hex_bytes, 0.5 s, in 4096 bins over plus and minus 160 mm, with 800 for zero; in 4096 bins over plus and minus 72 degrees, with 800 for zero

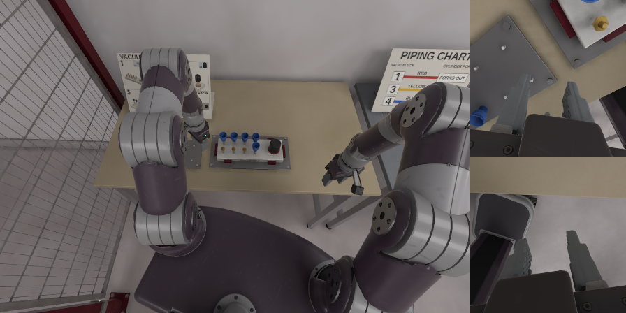R 348 720 312, 0 100 0, 98 0 19, 44. L -144 770 498, 0 100 -1, 68 -1 -73, 40. Base. Camera 893, 0 87 49, 100 0 0

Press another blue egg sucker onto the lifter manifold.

8017FB7FE80080080088C38E41F91180080080091D800800800
